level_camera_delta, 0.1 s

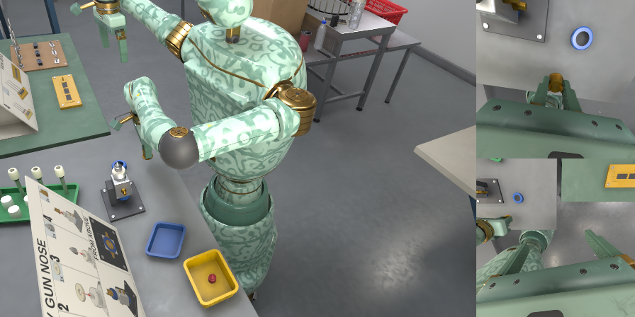R -336 507 1033, 1 100 0, -65 1 76, 110. L -221 738 841, -1 100 0, -43 -1 90, 26. Base. Camera 821, 6 66 75, 100 -9 0

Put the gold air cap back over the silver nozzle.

R500500500 L497450492500500500474
